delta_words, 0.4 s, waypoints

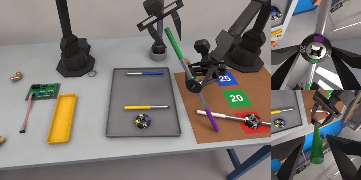R 114 327 503, 48 75 -45, 86 -49 10, 48. L 204 461 438, -62 -2 -78, 67 -53 -52, 59. Camera 647, -2 75 67, 100 2 0

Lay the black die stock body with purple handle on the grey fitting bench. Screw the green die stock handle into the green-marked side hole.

R right 3 up 1 away 2 tipnear 23 ccw 37 tipleft 21 L right 0 tipaway 0 close 10
